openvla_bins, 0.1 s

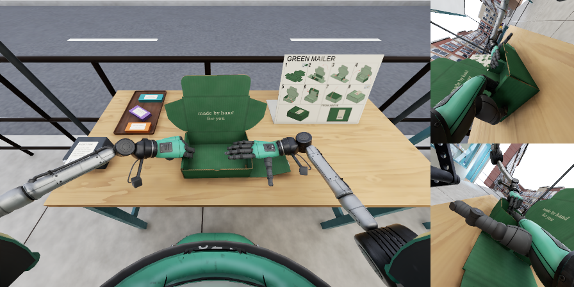R 128 83 626, -48 51 71, -88 -26 -40, 96, tips 123 22 43, 26 147 92, 5 153 102, -17 145 97, -40 123 85. L -115 48 602, 25 22 94, -96 21 21, 9, tips 12 -34 122, 23 -59 123, 6 -57 123, -10 -45 57, -22 -41 51. Base. Head 0 49. Camera 553, 0 -60 -80

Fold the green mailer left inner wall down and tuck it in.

128 128 128 128 128 128 255 128 128 128 126 125 131 128 128 128 128 128 128 128 128 128 128 129 129 128 128 128 0 128 128 128 128 128 128 128 128 128 128 128 128 128 128 128 128 128 128 128 128
